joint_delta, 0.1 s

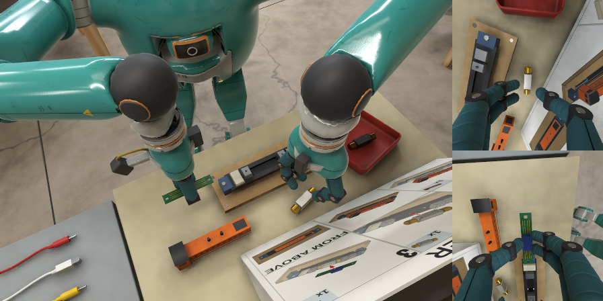R joints 125 44 -70 86 101 -99 -126, 525 -27 944, 0 0 -100, -95 -30 0, 8, tips 0 -13 145, 12 12 146, -12 12 146. L joints 137 65 -99 92 -68 83 87, 553 175 925, 0 -1 -100, 81 58 0, 24, tips 0 21 145, 12 -20 147, -12 -20 147. Torso joints 356. Base. Camera 786 51 1423, -55 0 -83, 13 99 -9

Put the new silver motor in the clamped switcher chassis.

R500500500500500500500492t500521489i500483492m500482492 L493501499507494492503499t500500500i500500500m500500500 B500500500
